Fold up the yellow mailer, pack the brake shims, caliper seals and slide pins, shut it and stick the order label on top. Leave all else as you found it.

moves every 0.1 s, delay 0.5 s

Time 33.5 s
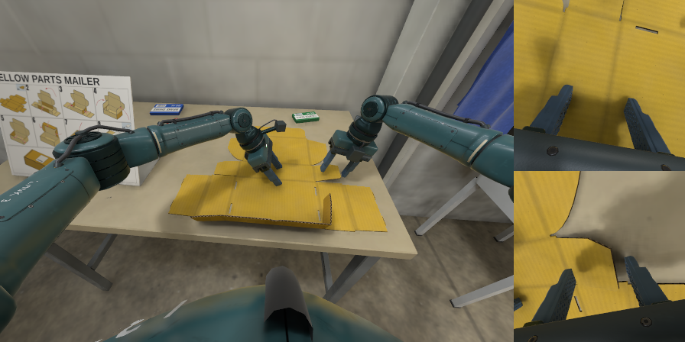C544 R558615363478597502597522491060e600553293 L516617362554584494490500401063e431560316 E506544

R491483502502500517491
R487481502502499520500e511502491
R487482502501500519496
R481483503501500513500
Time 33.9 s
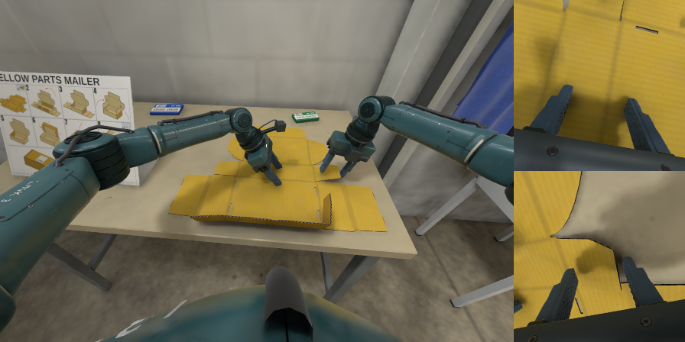C544 R556615363478597502597522491051e599553294 L516617362553584495490500401063e431560316 E506544

R473487503501500507500
R466495504500500502500
R466505504500500499500
R469515504500500500500
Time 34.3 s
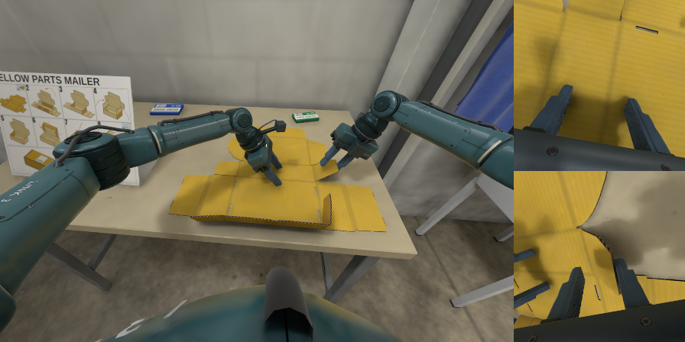C544 R552608364457590504590543492034e602554291 L516617362553584494490500401063e431560316 E506544

R474521503500500502500
R483522503500500503500
R491520502500500503500
R497513501
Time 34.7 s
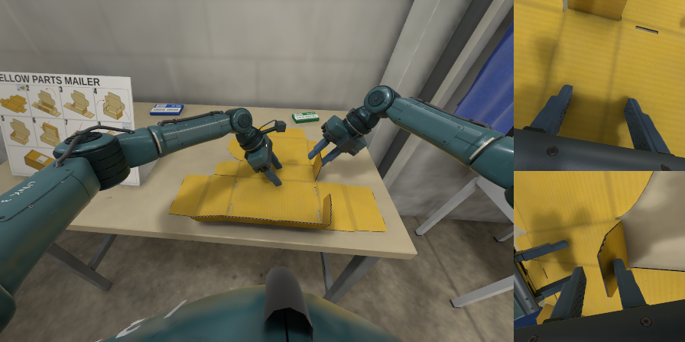C544 R540604365449586505585551492034e600555293 L516617362553584494490500401063e431560316 E506544

R501502501500500499500 L501510496500500501491
R507485500499500494500e503483502 L497495494
R512469498500498489503 L492478490501500503482
R512464496505489490500 L483468486503499506500
